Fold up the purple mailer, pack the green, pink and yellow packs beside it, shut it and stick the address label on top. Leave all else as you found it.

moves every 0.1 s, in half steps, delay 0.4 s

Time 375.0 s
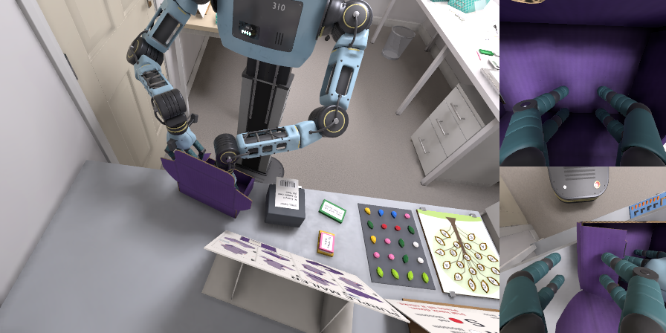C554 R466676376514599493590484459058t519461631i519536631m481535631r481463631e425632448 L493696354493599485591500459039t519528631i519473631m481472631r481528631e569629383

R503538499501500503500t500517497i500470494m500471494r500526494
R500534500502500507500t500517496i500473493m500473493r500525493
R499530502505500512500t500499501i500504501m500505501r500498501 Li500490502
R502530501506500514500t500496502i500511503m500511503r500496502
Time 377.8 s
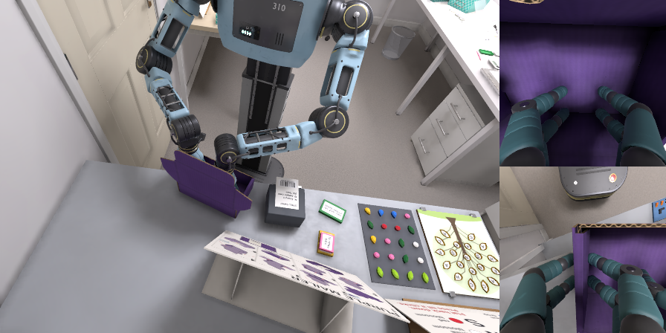C554 R467694376500600499591500458008t519487628i519511628m481511628r481487629e432635444 L493696354493599485591500459041t519528631i519471631m481472631r481528631e569629383

Rt500513494i500480489m500479489r500523487
Ri500479488m500479488r500524486 Lt499507501i500494501
Rt500514493i500478487m500478487r500525485
Rt500515492i500477486m500477486r500526484 Lt499506501
R504494499
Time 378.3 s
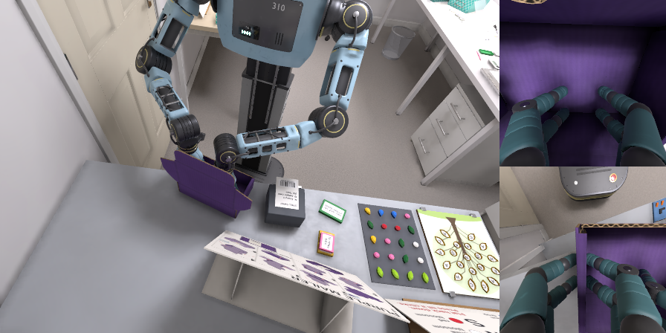C554 R467694376500600499591500458004t519489628i519509628m481508628r481489629e432635444 L493696354493599485591500459041t519529631i519472631m481472631r481528631e569629383

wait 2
R505494497 L507502498
L508484496
L509456497t500504501e516484482
L511428499t500498500i500496501
R502498494500496500500 L523416514503492499500t501495499i500503499
R501498484500492500500 L538418525509482497500t500495499i500505499
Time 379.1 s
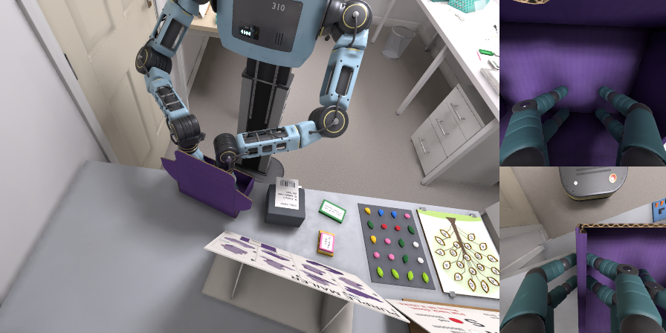C554 R467693376500600499591500458003t519489628i519508628m481508628r481489629e432635444 L493696354493599485591500459044t518531632i519471631m481472631r481528631e569629383

R500498466500486500500 L550422533513474494500
R500500454500482500500 L559428531514474494500t500505500i500496500m500493500r500507500
R502498448499482502500 L577450508514482494500t500518500i500483500m500481500r500519500
R501498450499482502500 L599474479512494495500t500528500i500472500m500471500r500529500
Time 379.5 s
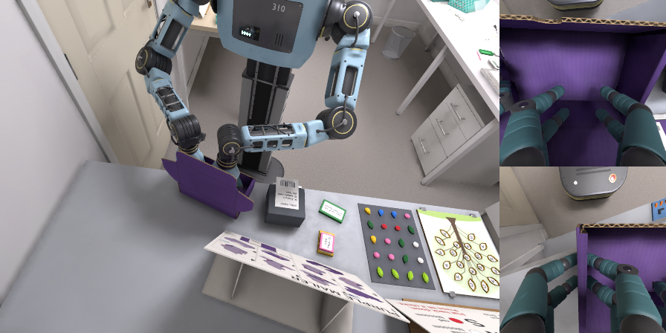C554 R467693374500600499591500459003t519489628i519508628m481508628r481489628e432635443 L495685354493599485592500461047t518531632i519468632m481472631r481528631e573626380

R502498461499486502500 L616492457512502495500r500525500
R503498471498488499500t500511495i500482491m500482491r500521489 L623496451512504495500t500514499
R501498484t500504498i500494497m500494497r500507497 L624498453510506495500r500507499
Rt500499500i500501500m500501500r500499500 L624498460508506496500
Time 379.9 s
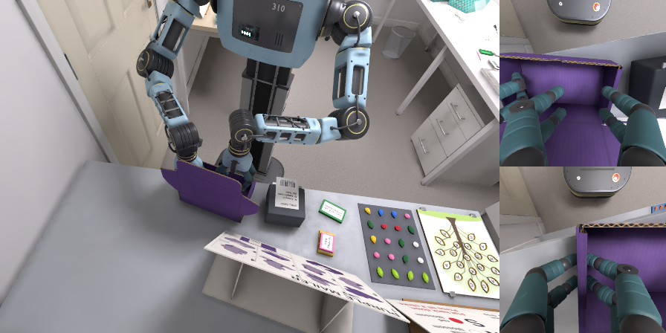C554 R467693367500600500595500468003t519489628i519508628m481508628r481489628e435633437 L506674358497600492596500474061t518539632i519462632m481462632r481537632e581625379

Rt500497500i500503500m500503500r500497500 L626498473505510497500
R499496502t500495500i500505500m500505500r500495500 L629496484503510497500
R499482502t500491501i500511501m500511501r500492501 L632494496503512499500
R499466502t500491502i500511502m500511502r500491502 L632494500501512498500
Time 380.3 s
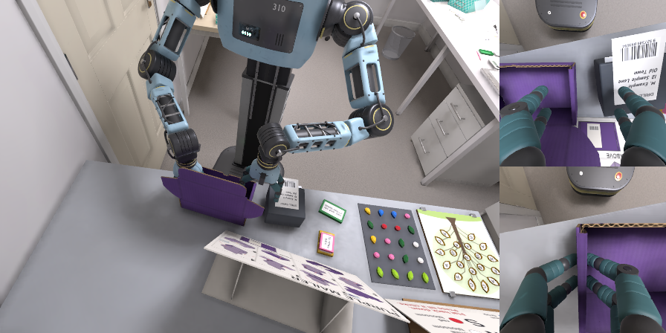C554 R468693362500600500597500474005t519488628i519509629m481509629r481488629e438631433 L527673350499600498596500471098t518558631i519443632m481443631r481557631e596622379

R499448502t500494502r500494502 L632494502501514498500
R499438502 L631496504501514498500
R497440503t500499501 L629502503501512498500
R494450505502500501500 L627510505501512498500
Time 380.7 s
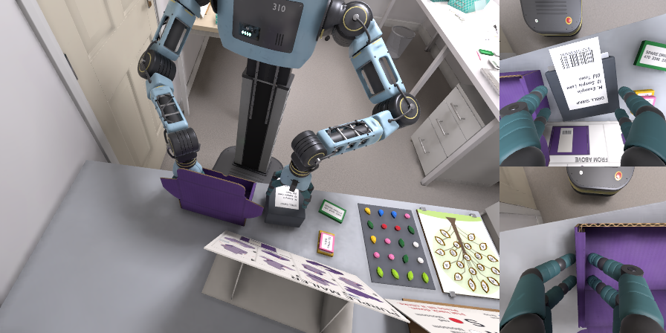C554 R468691361500600499597500474019t519482629i519516629m481516629r481482629e438631432 L549673347499600500594500465099t518558631i519443631m481442631r481558631e614616384

R486466504r500499500 L616520505500512500500
R479480506 L603530506500510500500
R473492506 L581532503500508500500
R472500508 L560528502501506498500
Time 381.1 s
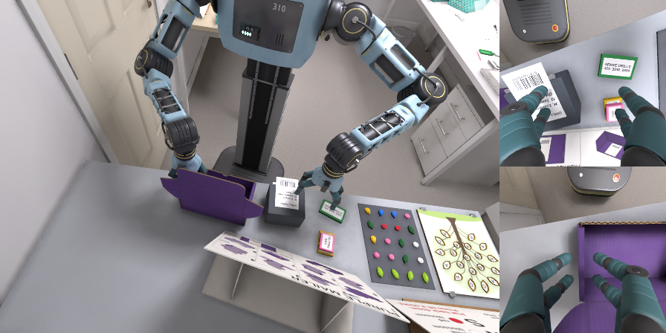C554 R468681362500600499597500474029t519477631i519522631m481522631r481478631e436629432 L572673347500600500591500458099t518558631i519443631m481442631r481558631e629605392

R479508506 L535516503
R488514505 L516506503
R495520503
R497522503
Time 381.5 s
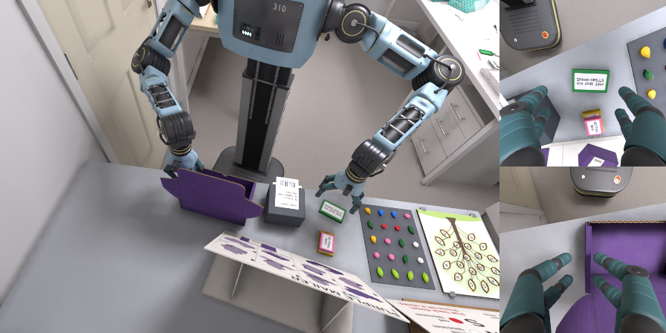C554 R464678362500600500597500475030t519477631i519522631m481522631r481477631e433628432 L589678347499600500588501452099t518558631i519443631m481442631r481558631e637596399

R499520502
R499516502
Ri500501501m500501501
Rm500502501
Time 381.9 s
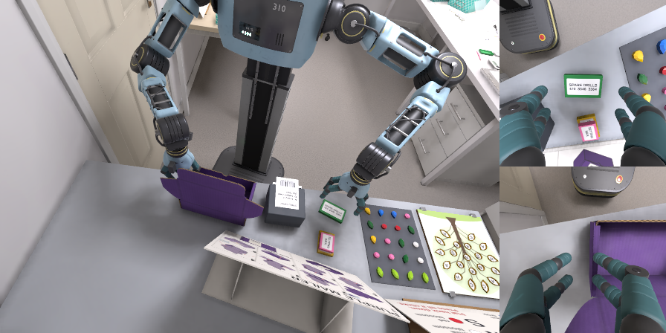C554 R462681362500600500597500474030t519477631i519522631m481522631r481477631e432628433 L592679347500600500587500451099t518558631i519443631m481442631r481558631e638594400

Ri500503501m500503501
R497512503i500503502
Rm500504502
Ri500503502m500504502
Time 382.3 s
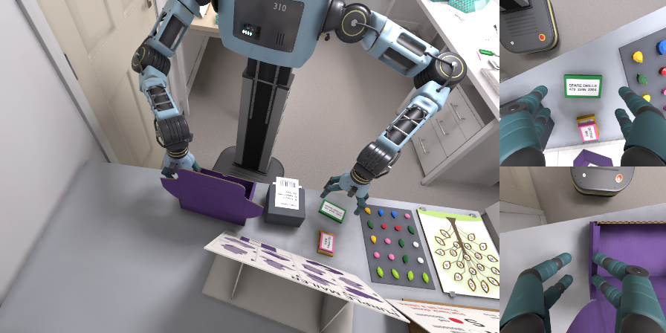C554 R463682362500600499597499475028t519477631i519521630m481521630r481477631e433628433 L592679348500600500587500451099t518558631i519443631m481442631r481558631e638594400

Ri500504502
Ri500504502m500505502
Ri500504502 L497500501
hold
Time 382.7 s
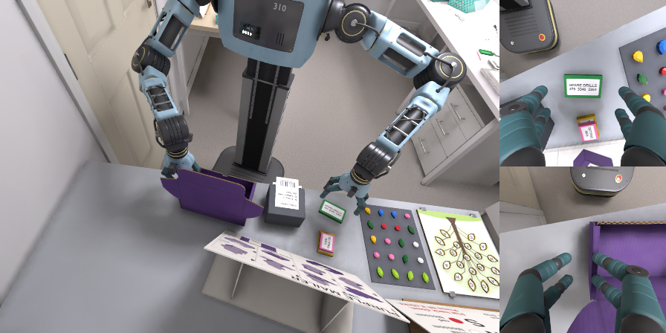C554 R462682362501600499597499475029t519477631i519522630m481521630r481477631e433628433 L592679347500600500587500451099t518558631i519443631m481442631r481558631e638594400

Ri500504502
Rm500505502
L498498499
Ri500504502
hold
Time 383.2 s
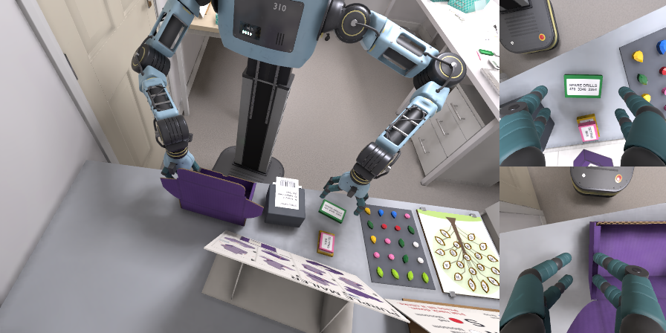C554 R462682362501600499597499475030t519477631i519523631m481522631r481477631e433628433 L592680348500600500587500451099t518558631i519443631m481442631r481558631e638595400

L498510499
L498528499
Rm500505501 L498552499500502500500
Ri500504502 L499570497
L498574499
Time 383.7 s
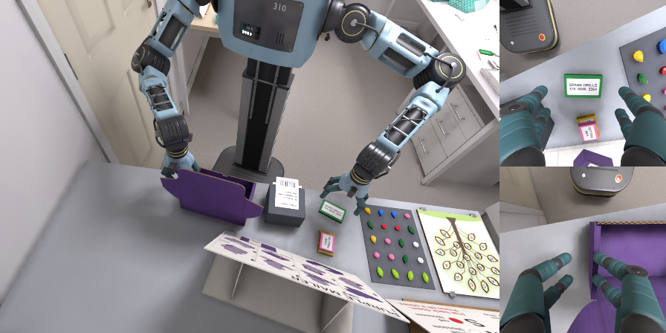C554 R462682362501600499597499475030t519477631i519523631m481523631r481477631e433628433 L592679347500600500587500451099t518558631i519443631m481442631r481558631e638595400

L498562499
L497546501
L497530501
Rm500506501 L497520501
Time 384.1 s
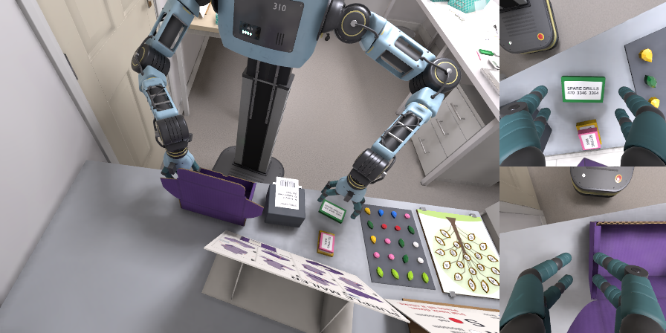C554 R462682362501600499597499475030t519477631i519523631m481523631r481477631e433628433 L592687347500600501587500451099t518558631i519443631m481442631r481558631e636599399

hold
Ri500505501
hold
Rm500505501 Lt500488500i500511500m500511500r500488500
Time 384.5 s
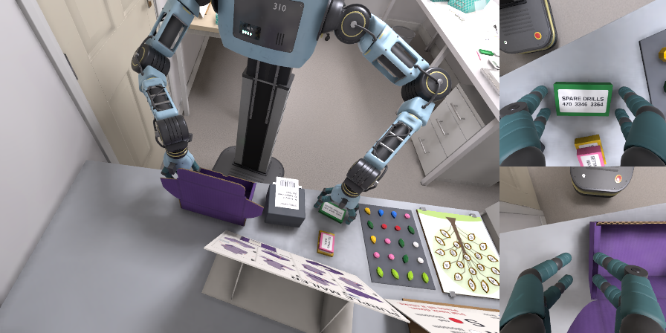C554 R462682362501600500597499475030t519477631i519523631m481523631r481477631e433628433 L592696347500600501587500451099t518558631i519443631m481442631r481558631e634604398

L499498502
Lt500488500i500511500m500511500r500488500
Lt500496500i500510500m500510500r500490500
Ri500504502m500504501 Lt500496501i500506501m500506501r500494501
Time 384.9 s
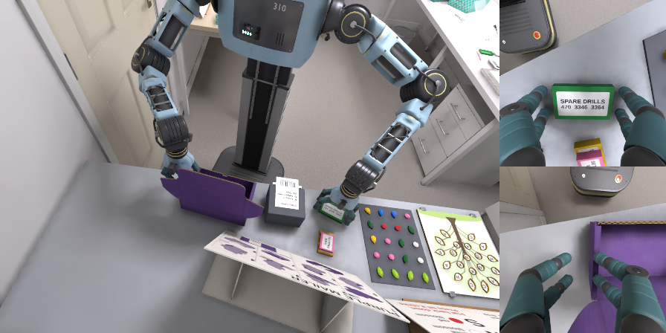C554 R462682362501600500597499475030t519477631i519523631m481524631r481477631e433628433 L592698347500600500587500451099t518558631i519443631m481443631r481558631e633605398

Lt500491501i500515501m500514501r500486501
Lt500486500i500521500m500521500r500479500
hold
Ri500504502
hold
Li500521500
hold
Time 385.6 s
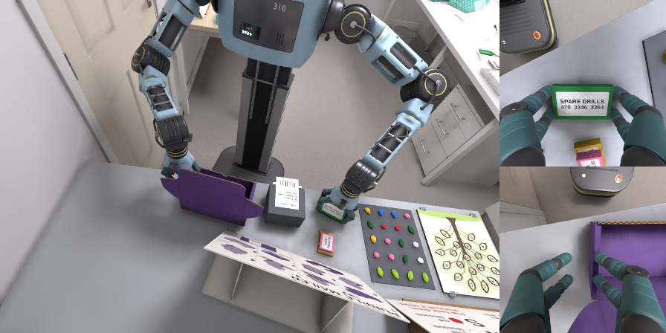C554 R462682362501600500597499475030t519477631i519523631m481524631r481477631e433628433 L592697347500600500587500451080t518547631i519451632m481451631r481548631e634605398

Rm500503501
hold
R499508504t500497500i500507501m500506501r500497500 L497496501
R499490502m500507501 L497476501
R501468503499498502500i500508501 L496452501500498500500
R501450503497486501500i500507501m500506501 L487420500500496500500
R497440503495472503500i500500499m500499500 L472400504500494500500
R492444504493462502500i500497499m500497499 L447392502500494500500
